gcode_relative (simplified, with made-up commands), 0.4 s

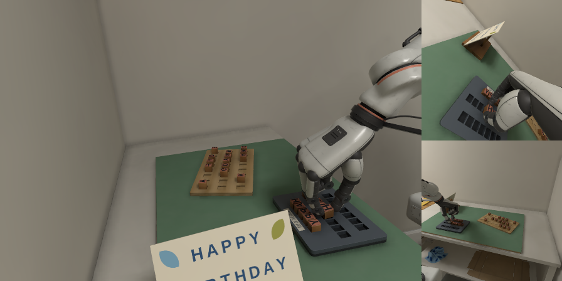R 516 -21 57, -11 -19 -98, 98 -15 -8, 6, tips 22 45 176, 23 82 178, 9 64 89, -14 60 80, -31 60 72. Base. Camera 890 456 431, -25 -91 -34, -95 30 -9

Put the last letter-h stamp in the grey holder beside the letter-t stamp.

G91 G1 X1.4 Y-0.4 Z-4.2 A5.5 B-4.7 C-0.3 S0.0
